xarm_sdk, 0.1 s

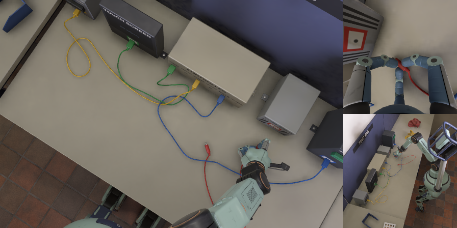R 568 -266 5, 53 -1 -85, -85 1 -53, 12, tips 0 -13 129, 13 6 130, -13 6 130. Base. Camera 391 -10 1184, 10 6 -99, 54 -84 0
arm.set_servo_cartesian([567.5, -266.4, 4.8, -148.3, -0.2, -90.9])
arm.set_gripper_position(71)
arm.move_thumb(0.0, -13.3, 128.8)
arm.move_index(12.8, 5.6, 130.4)
arm.move_middle(-13.2, 5.9, 130.1)
base.move(0.0, 0.0, 0.0)

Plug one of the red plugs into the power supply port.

arm.set_servo_cartesian([568.1, -267.3, 13.8, -148.2, -0.2, -91.0])
arm.set_gripper_position(0)
arm.move_thumb(0.0, -13.5, 129.9)
arm.move_index(7.4, 4.3, 127.4)
arm.move_middle(-7.2, 3.9, 126.8)
base.move(0.1, 0.0, 0.0)
